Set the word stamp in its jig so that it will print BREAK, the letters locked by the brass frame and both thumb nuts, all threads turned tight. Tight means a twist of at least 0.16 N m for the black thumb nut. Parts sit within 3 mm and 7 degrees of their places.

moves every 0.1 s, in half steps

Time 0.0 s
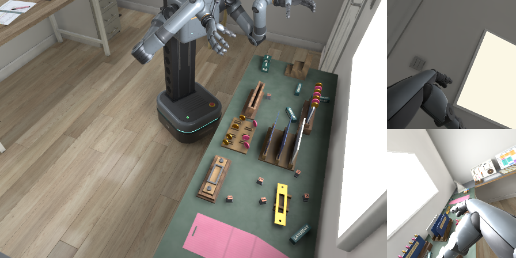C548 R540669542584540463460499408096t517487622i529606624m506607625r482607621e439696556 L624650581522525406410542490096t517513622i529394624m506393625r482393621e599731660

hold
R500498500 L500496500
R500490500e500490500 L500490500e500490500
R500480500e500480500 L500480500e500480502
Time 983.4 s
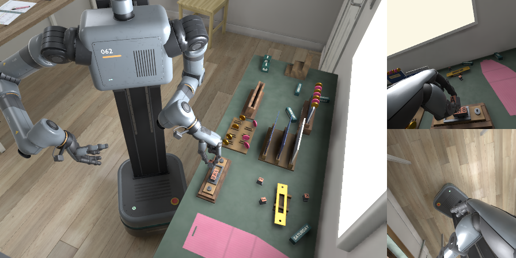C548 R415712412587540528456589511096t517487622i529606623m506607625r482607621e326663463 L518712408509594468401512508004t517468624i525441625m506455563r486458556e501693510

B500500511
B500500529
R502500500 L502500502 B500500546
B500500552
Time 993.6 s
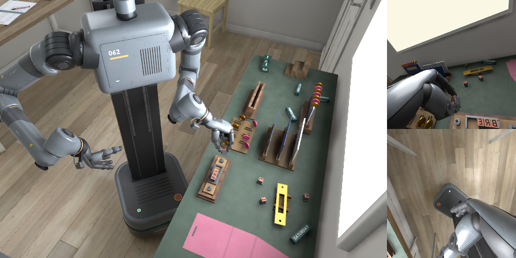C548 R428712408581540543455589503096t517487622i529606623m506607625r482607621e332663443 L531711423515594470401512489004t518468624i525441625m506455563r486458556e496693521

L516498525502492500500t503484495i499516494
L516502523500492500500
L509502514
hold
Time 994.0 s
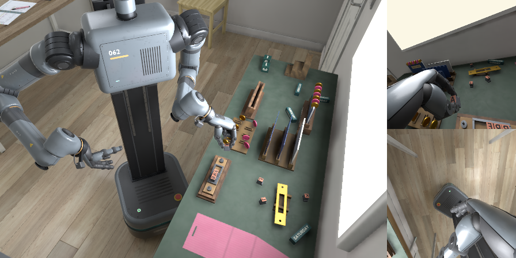C548 R428712409581540543455589503096t517487622i529606623m506607625r482607621e332663443 L534712427516594471402512485004t518468624i525441625m506455563r486458556e495692524

hold
hold
B500500495
B500500480
B500500462
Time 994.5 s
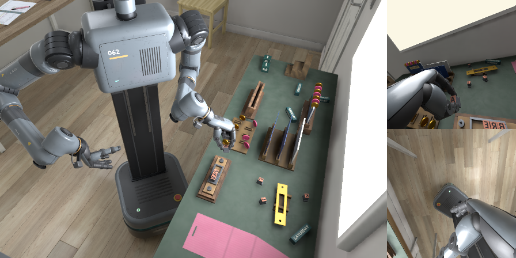C548 R426712409583540540455589505096t517487622i529606623m506607625r482607621e331663446 L532712424515594471401512488004t518468624i525441625m506455563r486458556e496692523

R498500500 L498500498 B500500449
B500500449
R498500500 B500500459
B500500479
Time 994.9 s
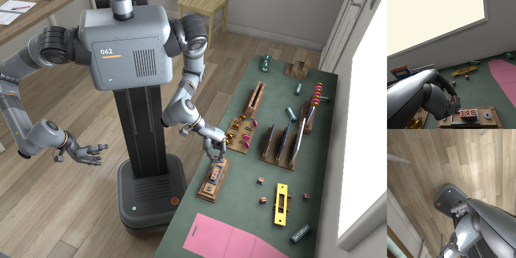C548 R414712412588540528456589511096t517487622i529606623m506607625r482607621e326663462 L522712412511594469401512502004t518468624i525441625m506455563r486458556e501692514

L502500502
R504500499 Lt502484495
hold
L500500500
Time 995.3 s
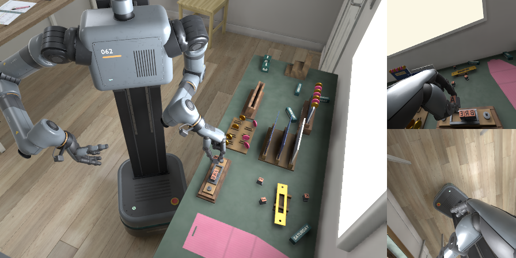C548 R415712412587540528456589511096t517487622i529606623m506607625r482607621e326663463 L522712412511594469401512502003t516468623i525441625m506455563r486458556e501692514

hold
hold
L500500498
L492498492500504500500
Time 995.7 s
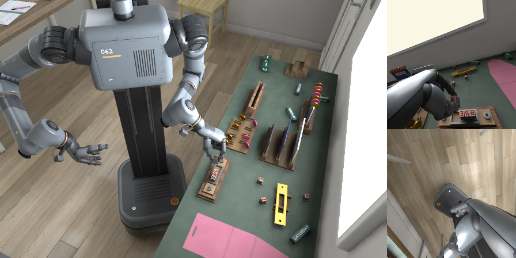C548 R415712412587540528456589511096t517487622i529606623m506607625r482607621e326663463 L522712412511594469401512502003t516468623i525441625m506455563r486458556e501692514

L484496483500506500500
L481500480500508500500
L481502480498508500500
L489502488
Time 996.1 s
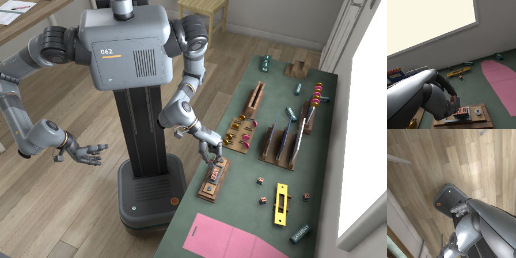C548 R415712412587540528456589511096t517487622i529606623m506607625r482607621e326663463 L518712408509594468401512508003t516468623i525441625m506455563r486458556e501693511

hold
L500500500
hold
B500500502
B500500512
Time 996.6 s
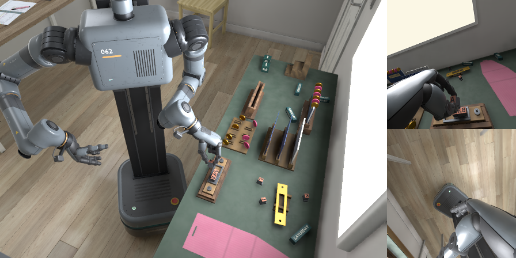C548 R415712412587540528456589511096t517487622i529606623m506607625r482607621e326663463 L518712408509594468401512507003t516468623i525441625m506455563r486458556e501693510

B500500529
R502500500 L502500502 B500500546
B500500552
B500500547
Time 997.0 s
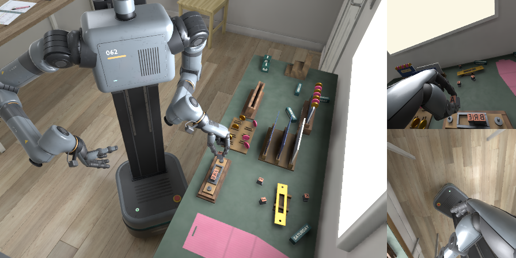C548 R426712409583540540455589505096t517487622i529606623m506607625r482607621e330663449 L528712419513594469401512494003t516468623i525441625m506455563r486458556e498693518

B500500532
hold
hold
L498500498
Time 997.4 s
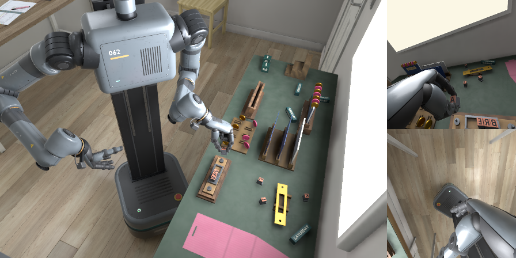C548 R428712409581540543455589503096t517487622i529606623m506607625r482607621e332663443 L530712422515594470401512490003t516468623i525441625m506455563r486458556e496693521

hold
hold
hold
hold
L500500502
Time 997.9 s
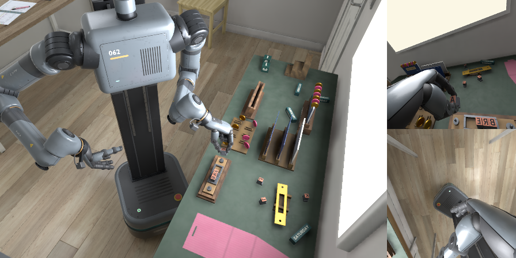C548 R428712409581540543455589503096t517487622i529606623m506607625r482607621e332663443 L530712422515594470401512491003t516468623i525441625m506455563r486458556e496693520

L507498511502496500500
L513496520502494502500
L516498523500494500500
L516502523500492498500t505484495
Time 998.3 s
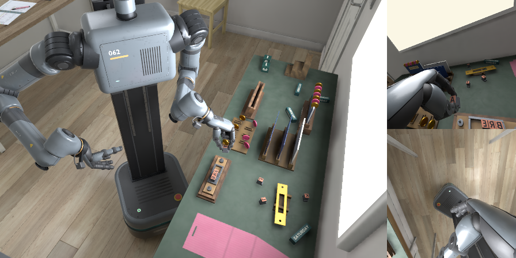C548 R428712408581540543455589503096t517487622i529606623m506607625r482607621e332663443 L532711425515594471402512487003t516468623i525441625m506455563r486458556e495692523

L509502514
hold
L500500500
hold
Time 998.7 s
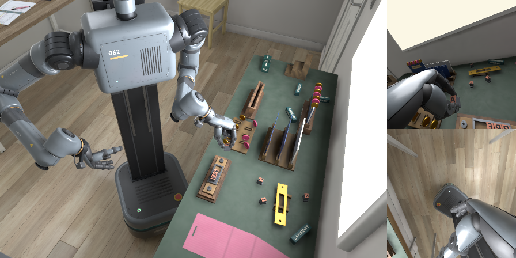C548 R428712408581540543455589503096t517487622i529606623m506607625r482607621e332663443 L534712427517594471402513485003t517468624i525441625m506455563r486458556e495692524

B500500498
B500500488
B500500471
R498500500 B500500454
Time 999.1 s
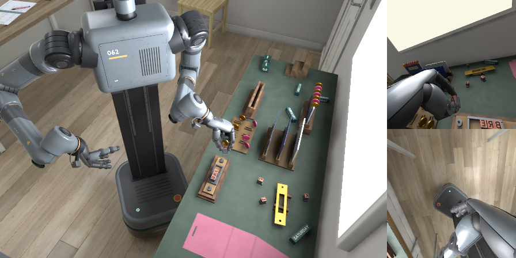C548 R424712409583540538455589506096t517487622i529606623m506607625r482607621e331663447 L531712422515594470401512490003t517468624i525441625m506455563r486458556e496692522

L498500498 B500500447
B500500452
B500500468
B500500488
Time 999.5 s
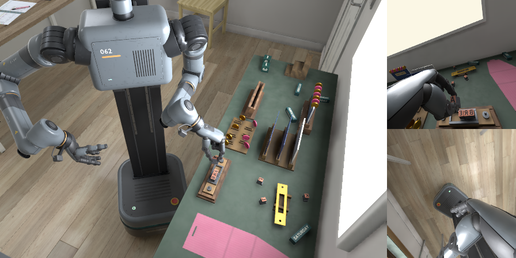C548 R414712412588540527456589512096t517487622i529606623m506607625r482607621e326663463 L521712411511594469401513503003t517468624i525441625m506455563r486458556e501692514

R504500499 L502500502
L502500502
hold
hold
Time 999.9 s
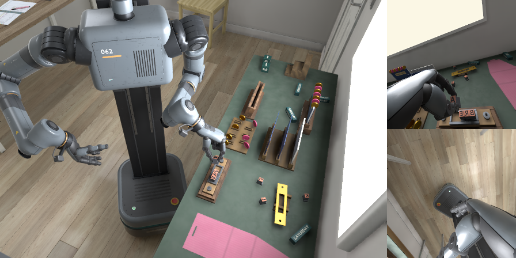C548 R415712412587540528456589511096t517487622i529606623m506607625r482607621e326663463 L522712412511594469401513502003t517468624i525441625m506455563r486458556e501692514

hold
hold
L500500498
L492498492500504502500
L484496483500506502500t503484495
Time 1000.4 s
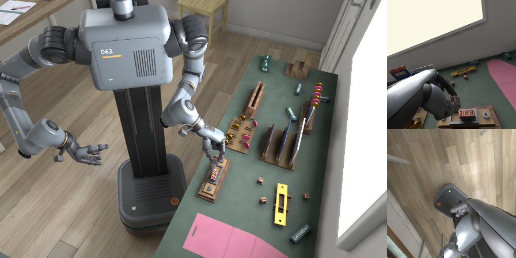C548 R415712412587540528456589511096t517487622i529606623m506607625r482607621e326663463 L521712411510594469401512503003t517468624i525441625m506455563r486458556e501692513

L481498480500508500500
L483502481500508500500
L489504488
hold
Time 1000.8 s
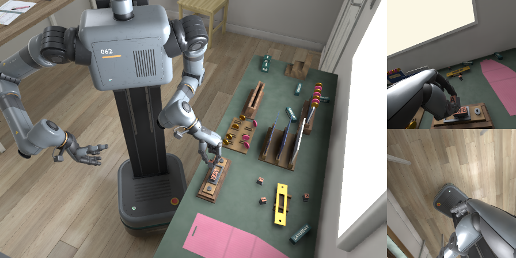C548 R415712412587540528456589511096t517487622i529606623m506607625r482607621e326663463 L518712407509594468401512508003t517468623i525441625m506455563r486458556e500693510

hold
hold
B500500505
B500500520
B500500539
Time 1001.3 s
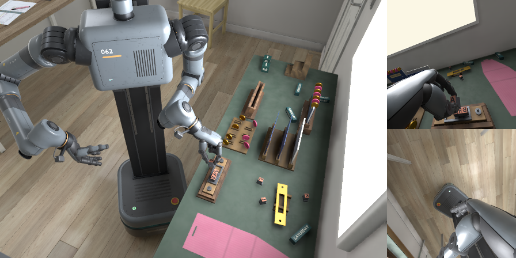C548 R416712411587540529456589510096t517487622i529606623m506607625r482607621e327663461 L519712409509594468401512506003t517468623i525441625m506455563r486458556e500693511

L502500502 B500500552
R504500499 L504500501 B500500552
B500500540
B500500521
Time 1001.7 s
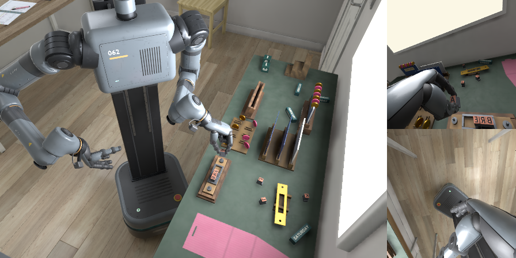C548 R428712408581540542455589504096t517487622i529606623m506607625r482607621e332663444 L530712422514594470401512491003t517468623i525441625m506455563r486458556e495693520

R496500501
L496498499
hold
hold
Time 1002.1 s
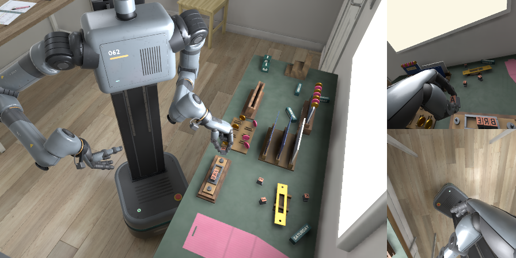C548 R428712409581540543455589503096t517487622i529606623m506607625r482607621e332663443 L530712422514594470401512490003t517468623i525441625m506455563r486458556e495693520

hold
hold
L500500500
hold
